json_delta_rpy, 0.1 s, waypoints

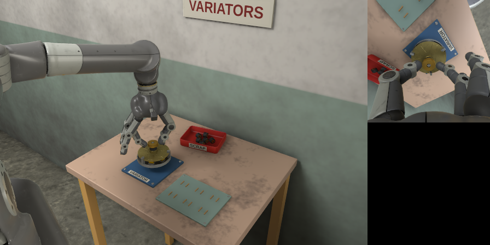R 542 391 106, 0 0 -100, -91 42 0, 35, tips 0 -30 175, 30 96 176, 0 29 178, -30 95 176. Camera 127 -366 665, 50 70 -50, 80 -59 -3

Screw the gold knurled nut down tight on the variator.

{"arm": {"position": {"x": -0.4, "y": -0.3, "z": 30.3}, "rotation": {"roll": 0.0, "pitch": -0.1, "yaw": 0.2}, "grip": 0.37, "thumb": {"thumb_x": 0.0, "thumb_y": -11.8, "thumb_z": 1.1}, "index": {"index_x": 0.0, "index_y": 22.3, "index_z": -13.6}, "middle": {"middle_x": 0.0, "middle_y": 10.4, "middle_z": 0.0}, "ring": {"ring_x": 0.0, "ring_y": 26.1, "ring_z": -16.0}}}
